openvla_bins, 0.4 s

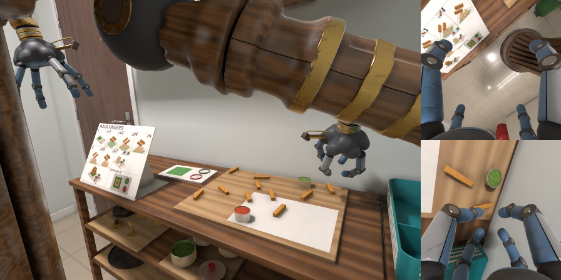R 427 89 772, 18 70 69, 81 -51 31, 51, tips 0 -35 179, 35 0 179, 0 35 179, -35 0 179. L -492 -132 727, 24 93 27, 84 -7 -54, 195, tips 0 110 179, 110 0 179, 0 -110 179, -110 0 179. Camera 411, -6 -97 -23

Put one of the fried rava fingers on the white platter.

131 139 140 128 128 128 66 128 128 128 128 128 128 128 128 128 128 128 128 128 128 128 128 128 128 255 128 128 128 128 128 128 128 128 128 128 128 128
